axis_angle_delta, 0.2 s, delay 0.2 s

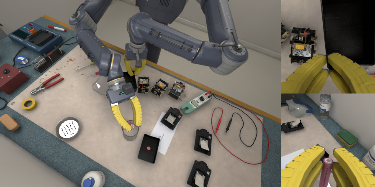R 795 188 182, 56 69 -46, 78 -63 0, 14. L 525 56 116, 16 0 -99, 60 -79 10, 0. Camera 926 233 660, -49 -14 -86, -42 91 8

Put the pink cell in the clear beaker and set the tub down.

right position: 0.0 0.0 -3.7; rotation: 0.28 0.93 -0.23 0.1; gripper: 0.8
left position: 0.0 0.0 0.0
